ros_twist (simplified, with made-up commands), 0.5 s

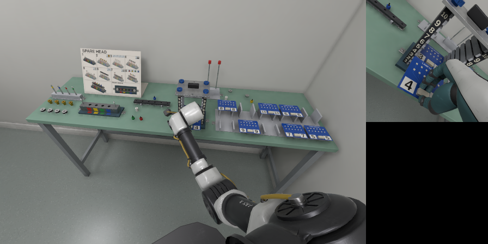R 562 -344 99, 4 -3 -100, 82 -57 5, 9, tips 15 32 124, 24 56 125, 6 57 125, -10 43 56, -22 42 51. Base. Head -28 45. Camera 67 -42 713, 62 -33 -71, -47 -88 0

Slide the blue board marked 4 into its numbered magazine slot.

twist: {linear: {x: 0.027, y: -0.016, z: 0.001}, angular: {x: -0.01, y: -0.02, z: -0.07}}
gripper: {position: 0.000}
thumb: {thumb_x: 0.000, thumb_y: 0.000, thumb_z: 0.000}
index: {index_x: 0.000, index_y: 0.000, index_z: 0.000}
middle: {middle_x: 0.000, middle_y: 0.000, middle_z: 0.000}
ring: {ring_x: 0.000, ring_y: 0.000, ring_z: 0.000}
little: {little_x: 0.000, little_y: 0.000, little_z: 0.000}
cmd_vel: {linear: {x: 0.000, y: 0.000}, angular: {z: 0.000}}
head: {pan: 0.00, tilt: 0.00}
